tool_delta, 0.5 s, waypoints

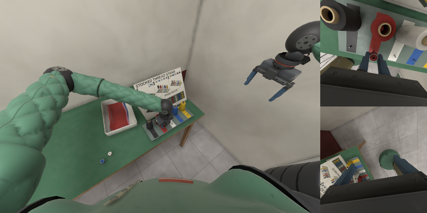R 450 333 373, 0 100 0, 43 0 -90, 110. L 25 674 383, 0 100 0, 84 1 55, 23. Base. Head -8 50. Camera 745, 0 77 64, 100 0 0

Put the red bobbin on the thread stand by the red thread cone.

R500500500500500499500 L499500525500500499494 B500500500
